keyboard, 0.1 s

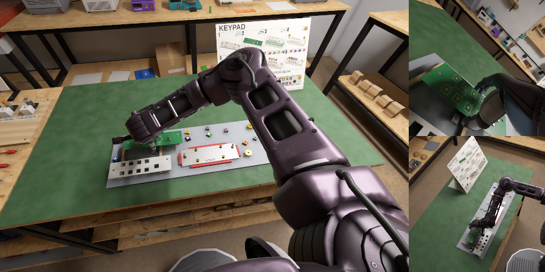R -177 504 383, 0 100 2, -15 -2 99, 56, tips 13 6 104, 20 74 105, 5 74 106, -8 34 53, -18 33 48. Base. Head -24 52. Camera 556, 0 78 62, 100 0 0

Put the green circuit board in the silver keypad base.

> d20 r3 s4 x4
